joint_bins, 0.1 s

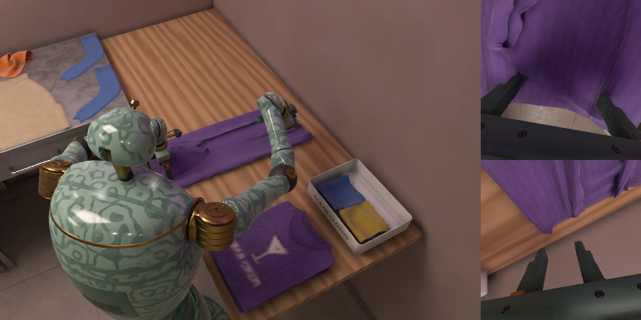R joints 79 25 -52 66 55 -105 -65, 740 -309 914, 53 -38 -76, 76 61 22, 40. L joints 65 33 -62 116 113 -136 75, 441 133 817, 1 0 -100, -72 -69 -1, 110. Torso joints 235. Base. Camera -353 -501 1984, 60 24 -77, 33 -94 -3

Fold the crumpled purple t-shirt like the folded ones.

128 128 128 128 128 128 128 93 128 128 128 128 128 128 128 255 128 128 128 128
